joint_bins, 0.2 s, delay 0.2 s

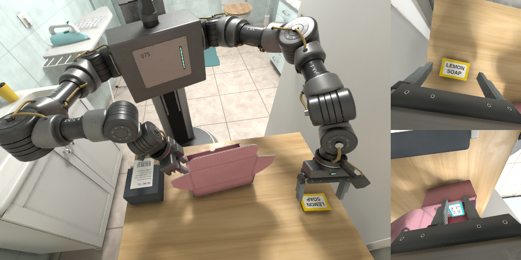R joints 98 28 -94 110 -65 5 94, 503 -75 81, 7 38 -92, -99 17 0, 36. L joints 103 20 -126 55 -48 20 -66, 760 266 58, 35 -14 -93, -36 -93 0, 106. Torso joints 601. Base. Camera 835 -93 645, -63 15 -76, 36 92 -12

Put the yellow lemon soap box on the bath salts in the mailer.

128 128 128 128 128 128 128 83 121 127 128 124 133 126 127 245 128 128 128 128
